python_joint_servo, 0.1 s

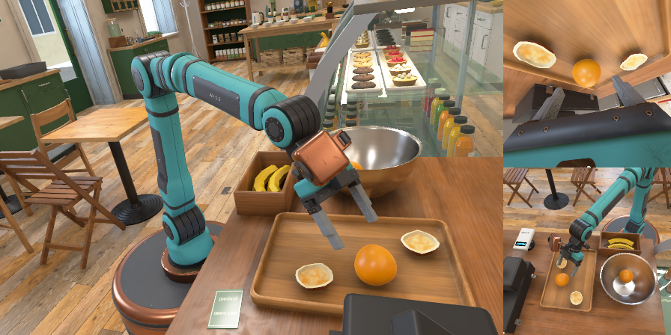R joints 34 5 94 0 43 0, 709 -444 999, 50 -34 -80, 57 82 0, 90. Camera 716 -955 1394, -30 84 -45, 95 27 -14
arm.servo_j([0.602, 0.092, 1.647, 0.004, 0.752, -0.001])
arm.gripper.move(0.090)

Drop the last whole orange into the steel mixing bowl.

arm.servo_j([0.601, 0.105, 1.648, 0.003, 0.739, 0.000])
